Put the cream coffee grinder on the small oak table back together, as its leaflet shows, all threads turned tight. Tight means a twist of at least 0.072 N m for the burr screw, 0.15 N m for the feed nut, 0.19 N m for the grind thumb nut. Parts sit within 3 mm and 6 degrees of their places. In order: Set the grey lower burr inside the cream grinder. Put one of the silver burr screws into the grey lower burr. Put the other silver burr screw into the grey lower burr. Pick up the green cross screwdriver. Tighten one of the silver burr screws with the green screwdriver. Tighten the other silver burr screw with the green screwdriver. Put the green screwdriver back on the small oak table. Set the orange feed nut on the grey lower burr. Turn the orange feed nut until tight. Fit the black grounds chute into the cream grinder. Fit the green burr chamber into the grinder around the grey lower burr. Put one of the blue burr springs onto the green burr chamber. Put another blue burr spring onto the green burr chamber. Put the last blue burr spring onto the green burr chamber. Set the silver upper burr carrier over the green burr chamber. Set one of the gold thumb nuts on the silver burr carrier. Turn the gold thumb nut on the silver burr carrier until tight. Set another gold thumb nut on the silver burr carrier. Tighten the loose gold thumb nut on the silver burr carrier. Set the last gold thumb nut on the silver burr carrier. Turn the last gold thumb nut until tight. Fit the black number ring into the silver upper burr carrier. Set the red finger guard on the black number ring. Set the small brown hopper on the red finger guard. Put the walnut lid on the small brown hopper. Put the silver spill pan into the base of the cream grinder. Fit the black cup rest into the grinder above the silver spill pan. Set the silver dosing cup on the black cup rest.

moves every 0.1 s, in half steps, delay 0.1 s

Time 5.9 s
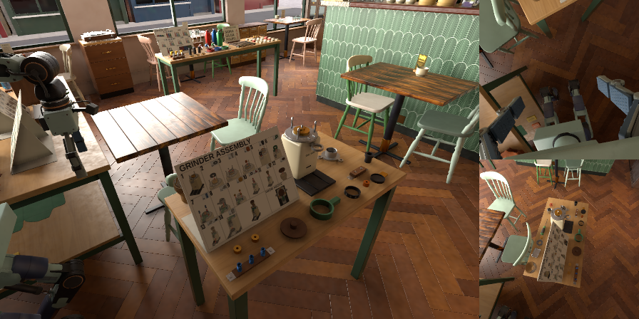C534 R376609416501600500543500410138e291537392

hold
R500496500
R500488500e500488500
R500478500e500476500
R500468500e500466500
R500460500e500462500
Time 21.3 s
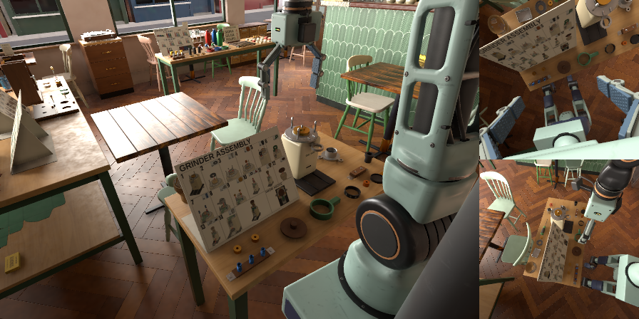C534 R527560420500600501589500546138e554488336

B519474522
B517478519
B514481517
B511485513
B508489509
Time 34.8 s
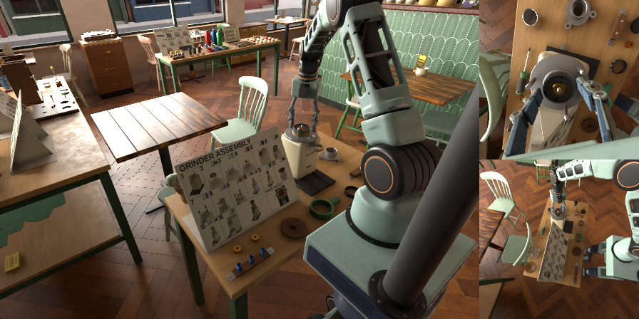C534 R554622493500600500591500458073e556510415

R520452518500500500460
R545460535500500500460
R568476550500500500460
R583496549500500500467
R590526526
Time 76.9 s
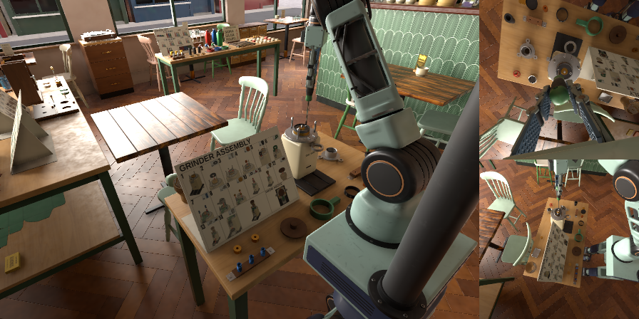C534 R559578496498600500469500405032e545509409

R500500500500394500500e514494499
R500500500502396501500
R501500498500396500500
R501498498500394500500
R500498500500394500500
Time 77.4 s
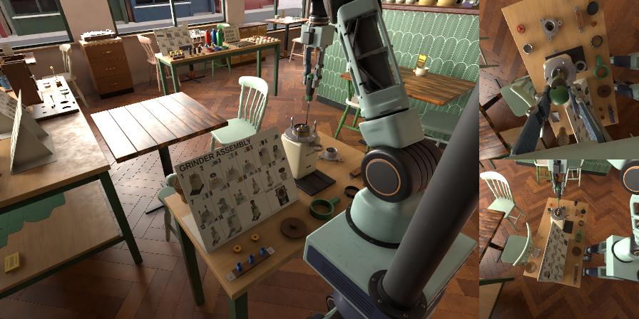C534 R559578496499600500563500422032e550506408

R500500500500396500500
R502500501500396500500
R503500499500396500500
R501500498500394500500
R500500500500396500500
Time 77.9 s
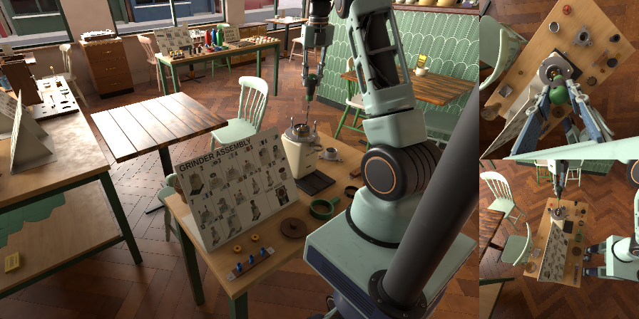C534 R559578496500600500599500512032e556505408

R500500500500394500500
R502500501500394500500
R502498501500394500500
R500498500501394498500e509496496
R500500500501396498500
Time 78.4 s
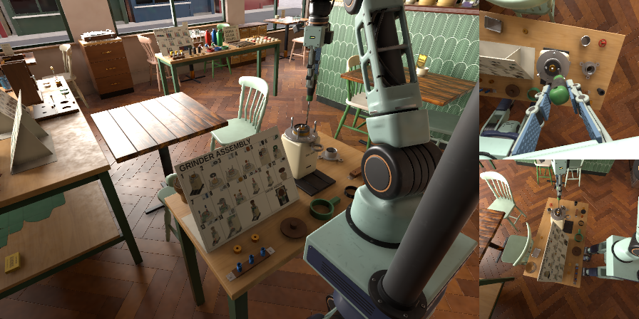C534 R560578496501600501543499590032e561504408

R498500499500396500500
R500500500500394500500
R502500501500394500500
R500498500500400500500
R500498500500420500500
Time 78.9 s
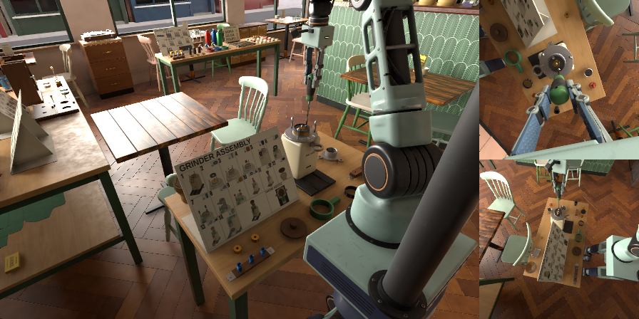C534 R559578496500600502447499585032e565503407

R500500500502444501500
R500500500502470501500
hold
hold
hold
R498500499
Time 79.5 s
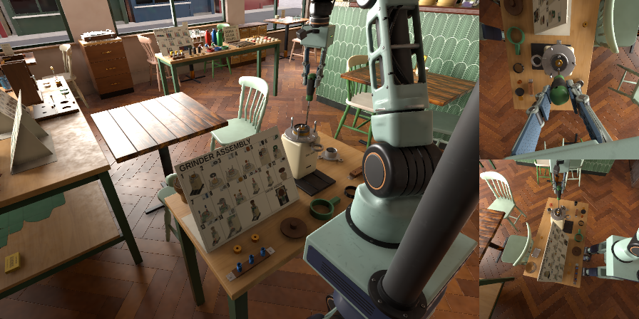C534 R559578496500600503420498560032e567502407

R498504499
R500508500
R501512498498502499500
R501510498498520499500
R500506500500542500500
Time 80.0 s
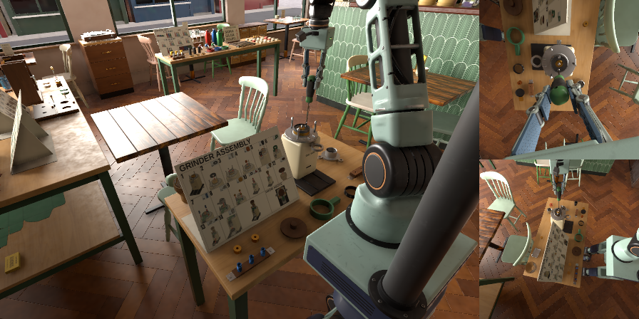C534 R559580496500600503422498563032e567502407

R498504499500570500500
R497504501498594499500
R497504501497606501500
R498504499499606502500
R498504499500606500500
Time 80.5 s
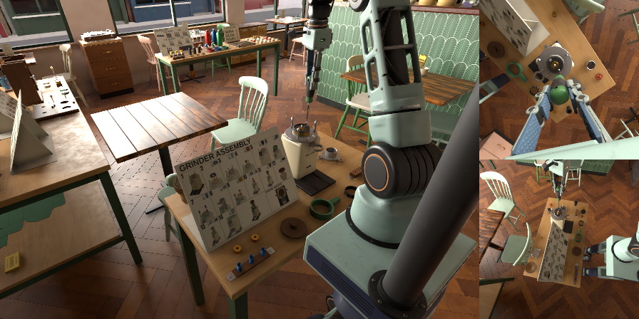C534 R559580496501600502489499599032e564503407

R497504501500606500500
R497504501497606501500e474508506
R497504501499606502500
R497504501500608500500
R497504501500606500500
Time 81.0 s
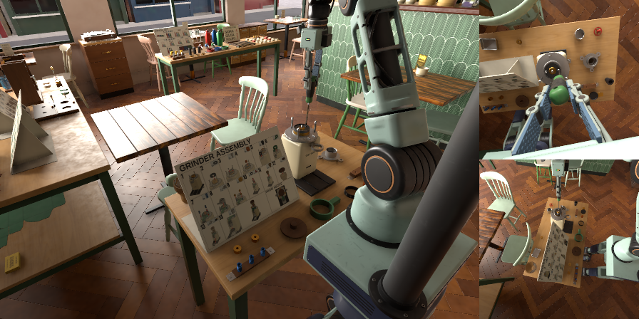C534 R559580496501600500578499562032e558504408

R499504502499606502500
R499504502499606502500
R496504503500604500500
R496504503500606500500
R499504502500606500500
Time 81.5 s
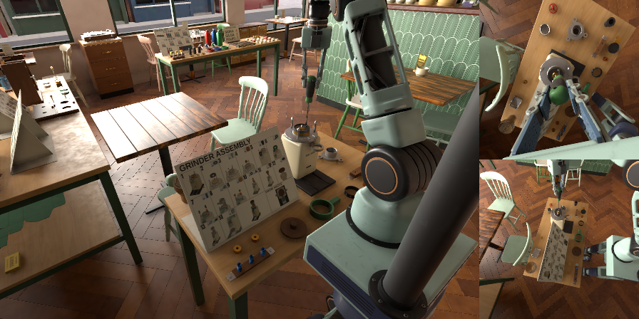C534 R559580496500600499594500467032e554506409

R499504502499606502500
R499504502500606500500
R500504500500606500500
R500504500502606501500e475506496
R500504500500606500500
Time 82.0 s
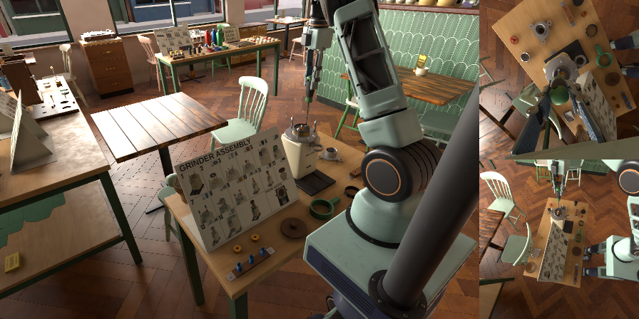C534 R559580496498600500522500402032e549508410

R499504502500606500500
R500504500500602500500
R500504500500582500500
R500502500498556499500
R500494500499528497500
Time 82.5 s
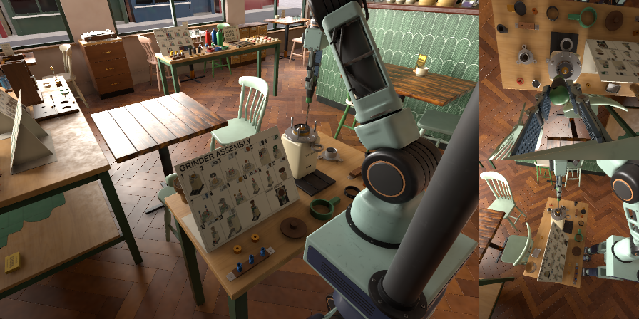C534 R560580496497600501439499421032e544510409

R500488500501506498500
R500486500500482500500
R500494500500458500500
R499500502500430500500
R498500499500406500500
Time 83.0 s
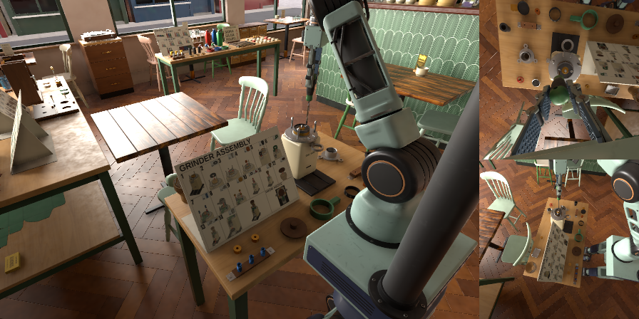C534 R559578496498600501452500412032e544509409

R500498500500396500500
R500498500500396500500
R497500501502398501500
R498500499502396501500e513494498
R501500498500396500500
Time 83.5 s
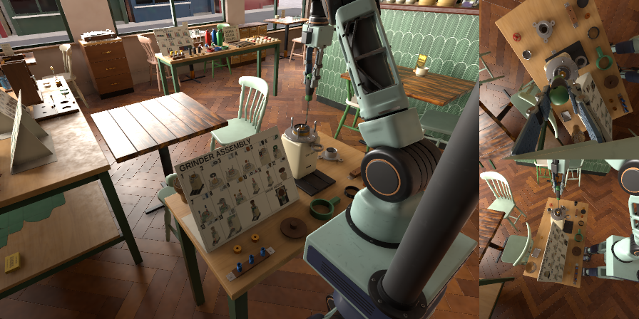C534 R559578496498600500546501411032e550507409

R498500499500394500500
R500498500500396500500
R501498498500394500500
R500500500500394500500
R500500500500394500500
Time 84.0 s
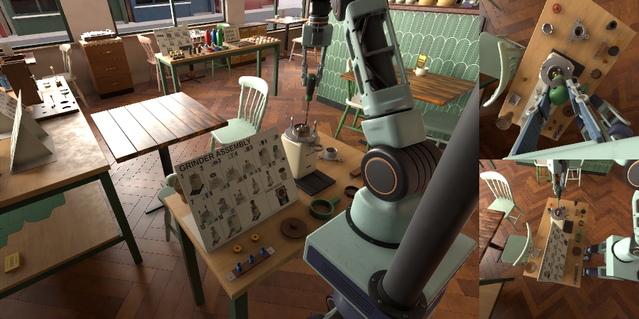C534 R559578496499600499600500492032e554506409

R500500500500396500500
R501498498502396501500
R501498498502394501500
R501500498500394500500
R500502500500396500500
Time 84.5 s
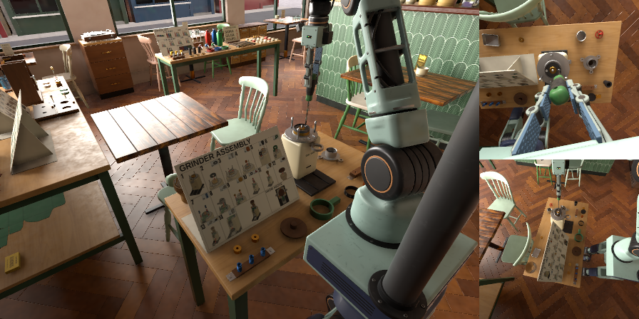C534 R559578496500600500560500580032e560504408

R500500500500396500500
R500498500500394500500
R500498500500396500500
R502500501500396500500e508498498
R500500500500398500500
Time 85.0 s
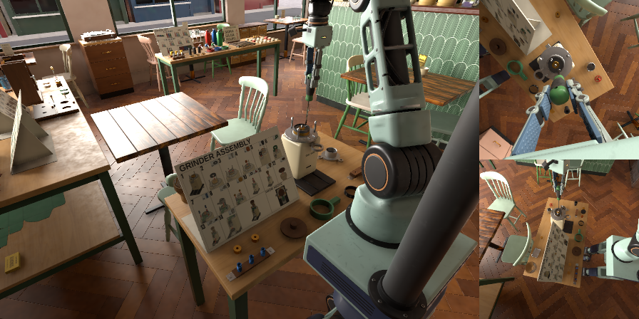C534 R559578496500600501465499594032e564503408

R499500502500418500500
R502500501500446500500
R500500500502472501500
hold
R498498499500498500500
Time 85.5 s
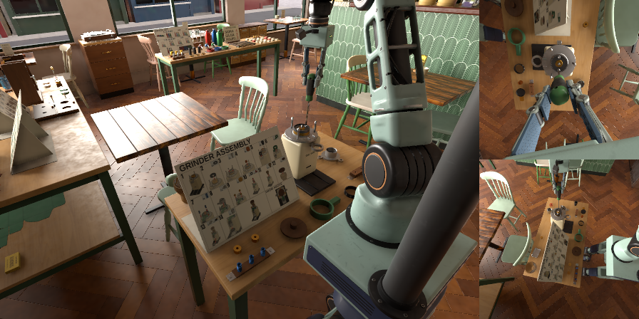C534 R559578496500600502421499561032e566503408

R500500500
hold
hold
R502500501
R504504502
R502510501
